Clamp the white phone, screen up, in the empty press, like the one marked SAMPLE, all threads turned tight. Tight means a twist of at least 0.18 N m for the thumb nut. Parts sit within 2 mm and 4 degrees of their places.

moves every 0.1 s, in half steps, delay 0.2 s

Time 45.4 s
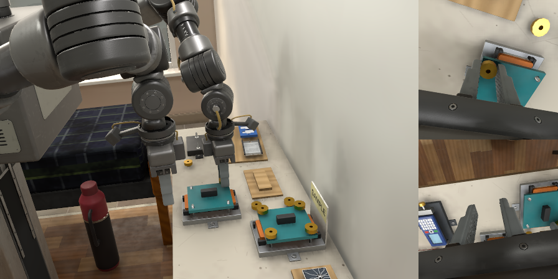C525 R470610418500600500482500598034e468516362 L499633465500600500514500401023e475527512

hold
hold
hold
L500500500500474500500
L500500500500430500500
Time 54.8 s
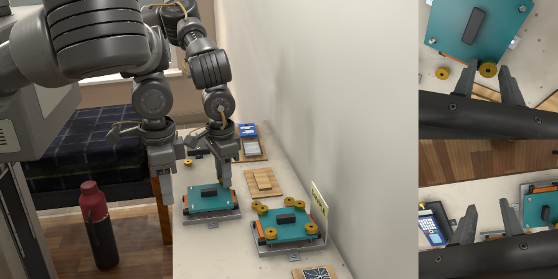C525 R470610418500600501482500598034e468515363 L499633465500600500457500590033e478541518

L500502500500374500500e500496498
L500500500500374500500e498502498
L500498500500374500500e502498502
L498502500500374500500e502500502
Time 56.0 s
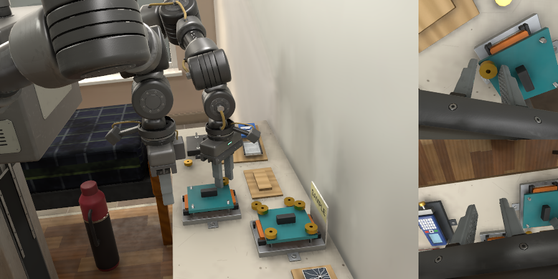C525 R470610418500600501482500598034e468515363 L499633465500600500440500420033e478540517

hold
L500500500500500500467
hold
hold
hold
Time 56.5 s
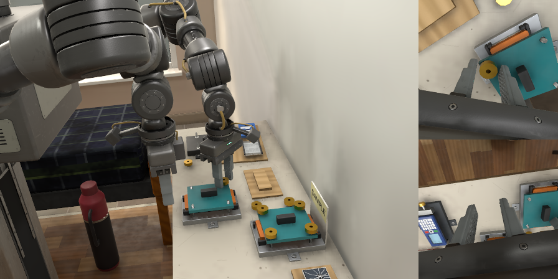C525 R470610418500600501482500598034e468515363 L499633465500600500440500420031e478540517

hold
hold
L500498500500526500500
L500500500500568500500
L500500500500606500500
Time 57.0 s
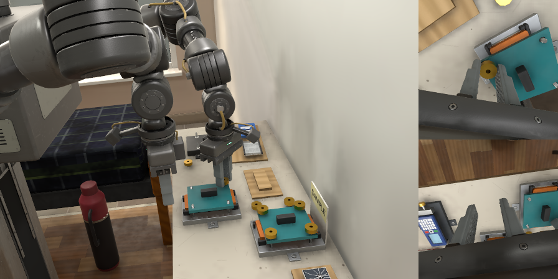C525 R470610418500600501482500598034e468515363 L499633465500600500440500420023e478540517

L500500500500618500500
L500500500500622500500e493466484
L500500502500622500500
L500500502500622500500e495478493
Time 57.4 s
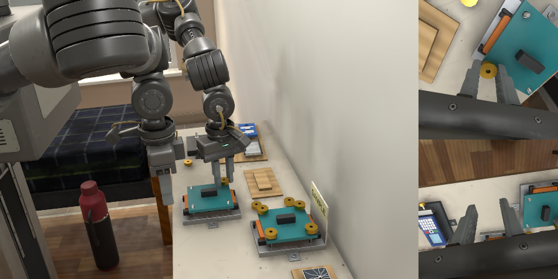C525 R470610418500600501482500598034e468515363 L498633465500600500405500467023e478536516

L500500502500620500500e499498496
L502500500500622500500e500502500
L502500500500624500500e500500500
L502500500500624500500e500500500
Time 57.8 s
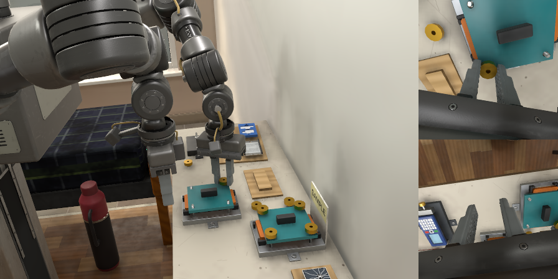C525 R470610418500600501482500598034e468515362 L498633465500600500411500546023e477532514

L502500500500622500500e500500500
L502500500500622500500e500496502
L502500500500622500500e500500500
L502500500500622500500e501502504
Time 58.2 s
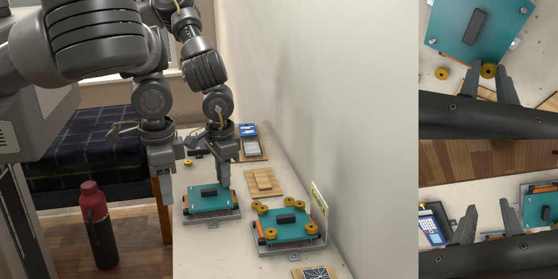C525 R470610418500600501482500598034e468515362 L498633465500600500475500597023e477532514

L502500500500622500500e501502504
L502500500500622500500e500500500
L502500500500622500500e500500500
L502500500500624500500e500500500
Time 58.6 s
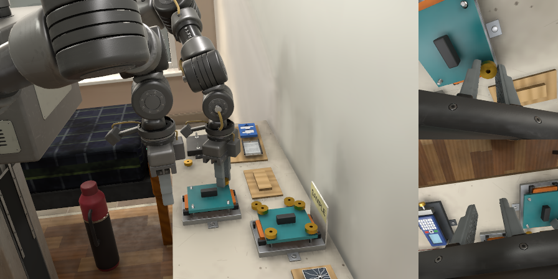C525 R470610418500600501482500598034e468515362 L498633465500600500554500584023e477532514

L502500500500622500500e500500500
L502500500500622500500e500500500
L500500500500620500500e500496502
L500500500500622500500e500500500
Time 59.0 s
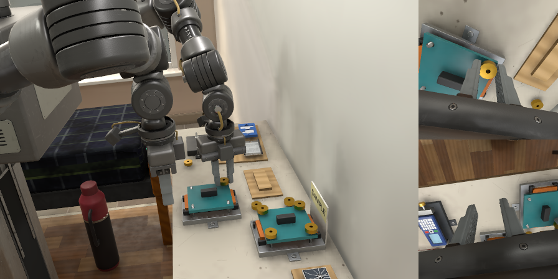C525 R470610418500600501482500598034e468515362 L498633465500600500598500518023e477532514

L500500500500622500500e500500500
L500500500500598500500
L500500500500554500500
L500500500500518500500
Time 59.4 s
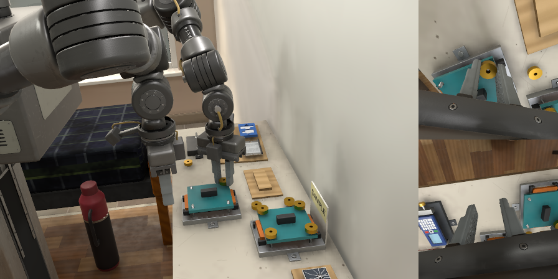C525 R470610418500600501482500598034e468515362 L499633465500600500580500440023e477532514

hold
hold
L500500500500500500511
hold
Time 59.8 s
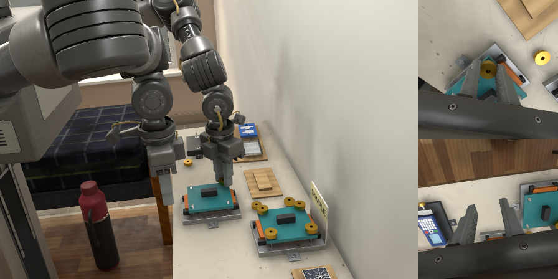C525 R470610418500600501482500598034e468515362 L499633465500600500564500423023e476531514

hold
hold
L498496502500494500500
L495476507500466500500
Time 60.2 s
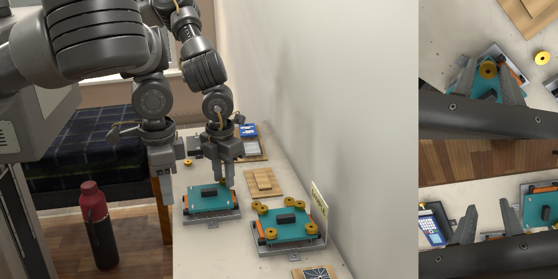C525 R470610418500600501482500598034e468515362 L499633465500600500564500423034e476531514

R504500503500498500500 L488456520500434500500
R523508516500490500500 L470458552500412500500
R546516535498478500500 L452476583500404500500
R575526556498466500500 L442494605500402500500
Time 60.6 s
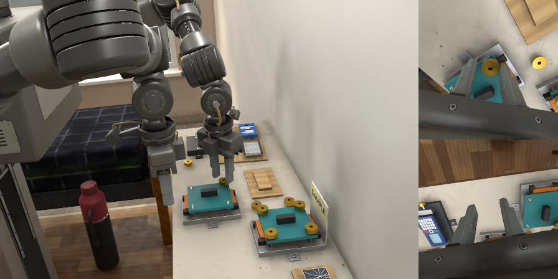C525 R470610418500600501481499598034e468515363 L498629466500600500578500438034e477530517

R593532570500460500500 L439500613500400502500
R602536574500456500500 L434502614500400502500
R602538574500454500500e538526592 L433502612500400500500
R604538574500452498500e533524598 L436504608500400500500
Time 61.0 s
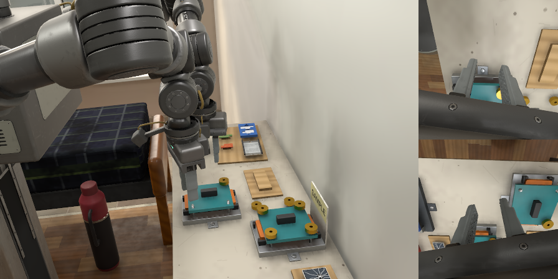C525 R483614427500600500463500593034e474520373 L488626485500600500600500499034e479530539

R604536574500454498500e528526603 L442512597500402502500
R601540571500452498500e523532606 L459530568500408502500
R592546564500452498500e517534605 L479544535502422502500
R565552542502456498500 L494534509502452500500
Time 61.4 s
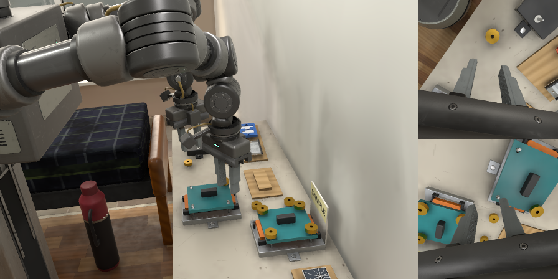C525 R504622442499600500436500577034e481525392 L475627506501600499579500561034e477533561

R536554523502464498500
R511536506500478498500 L498500500500496500500
R502514500
R500500500500498498500
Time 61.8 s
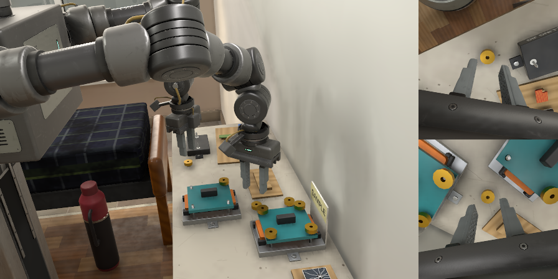C525 R517631451499600500416499555034e484532407 L473633510500600500551500586034e477539565

hold
hold
R500526500 L500500498
R500548500
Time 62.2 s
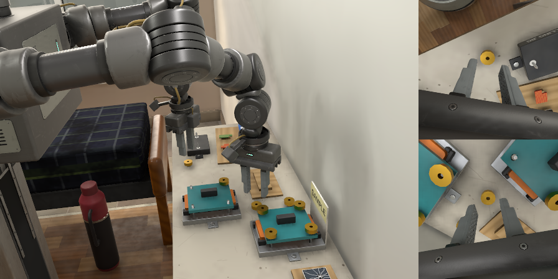C525 R517633451500600500414500551034e484533408 L473633511500600500551500586034e476539565

R498558500
R502546500
R500528500
hold
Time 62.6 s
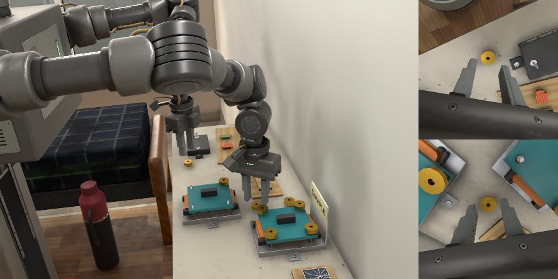C525 R517641451500600500414500551034e485539409 L473633510500600500551500586034e476539565

hold
hold
hold
R500500500500500500466
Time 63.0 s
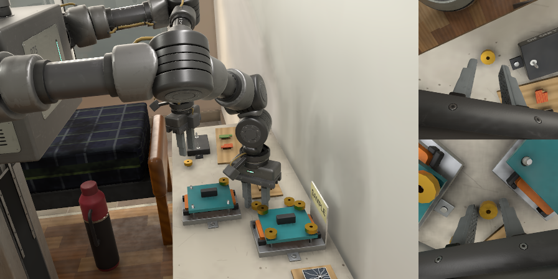C525 R517644451500600500414500551034e485541410 L473633510500600500551500586034e476539565

hold
hold
hold
R500484500500480500500
R500458500500446500500
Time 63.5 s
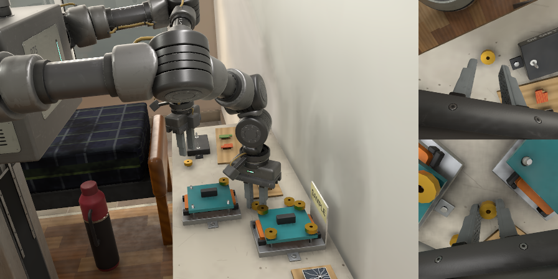C525 R517644451500600500414500551023e485541410 L473633510500600500551500586034e476539565

R500434500500412500500e495442493
R496422499500394500500e493436495
R480430496500388500500e491442480
R455448490500388500500e489442470
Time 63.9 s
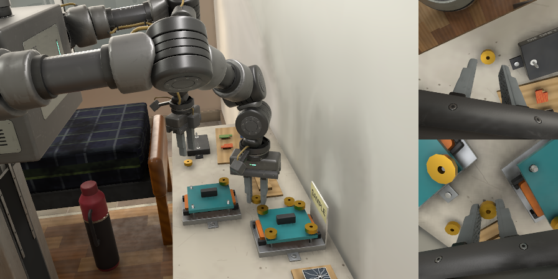C525 R517638451500600500403500523023e484535409 L473633510500600500551500586034e476539565

R422470484500388502500e489450461
R399484475500386502500e487450461
R381492474500384502500
R377496473500384500500
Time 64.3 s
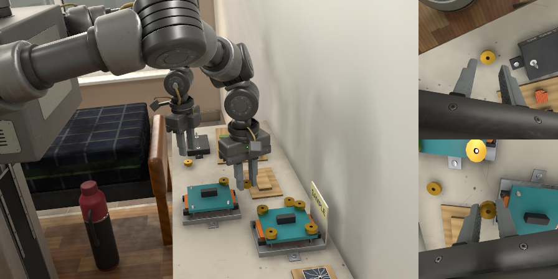C525 R510627449500600500414500449023e482523404 L473633510500600500551500586034e476539565

R391496476500398500500
R410498480500416502500
R443498488500446502500
R473500493500474502500
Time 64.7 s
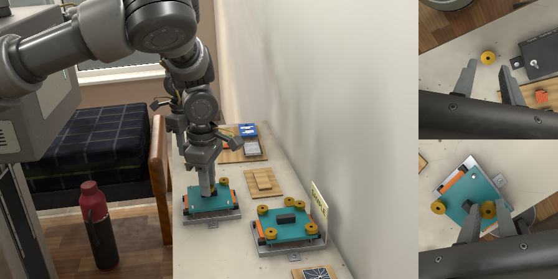C525 R487626445501600500472500404023e480516398 L473633510500600500551500586034e476539565

R492500499
hold
hold
R500516500500494500500
